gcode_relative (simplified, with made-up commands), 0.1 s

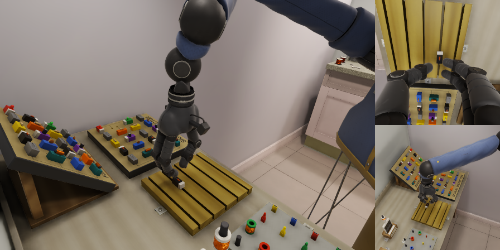R 711 138 860, 0 -1 -100, 69 73 0, 21, tips 0 -22 176, 15 21 178, -15 21 178. Base. Camera 666 664 1261, 4 -88 -47, -99 -8 7

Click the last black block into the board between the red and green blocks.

G91 G1 X-2.9 Y2.8 Z-1.1 A0.0 B0.0 C0.0 S21.0
